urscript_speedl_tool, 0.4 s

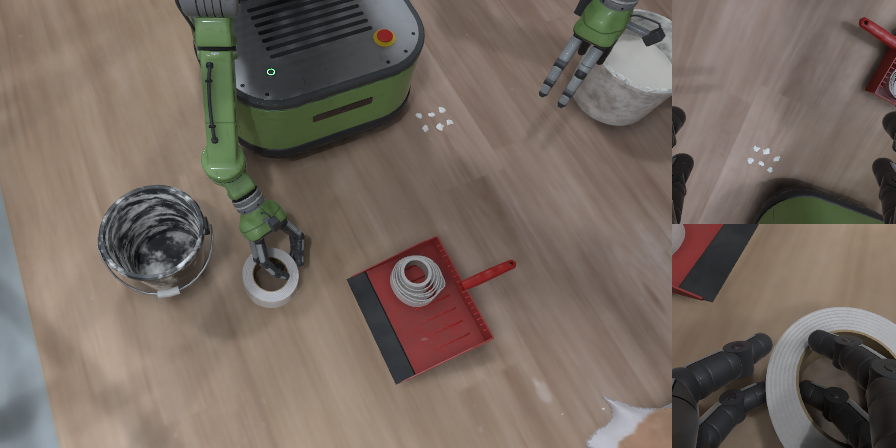R -27 1052 377, 50 68 -55, -74 -1 -68, 23, tips 18 -15 147, 18 25 150, -18 16 145, -18 -17 144. L 477 728 633, 1 99 -14, -66 -10 -75, 126, tips 18 74 147, 18 -74 147, -18 -74 147, -18 74 147. Camera 1101, 6 91 41, 100 -7 0

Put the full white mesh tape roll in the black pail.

speedl(in_tool([0.021, -0.001, -0.019, 0.00, 0.00, 0.00]), a=5) # right
rq_move(218) # right
set_thumb([0.000, 0.000, 0.000]) # right
set_index([0.000, 0.000, 0.000]) # right
set_middle([0.000, 0.000, 0.000]) # right
set_ring([0.000, 0.000, 0.000]) # right
speedl(in_tool([0.000, 0.000, 0.000, 0.00, 0.00, 0.00]), a=5) # left
rq_move(0) # left
set_thumb([0.000, 0.000, 0.000]) # left
set_index([0.000, 0.000, 0.000]) # left
set_middle([0.000, 0.000, 0.000]) # left
set_ring([0.000, 0.000, 0.000]) # left
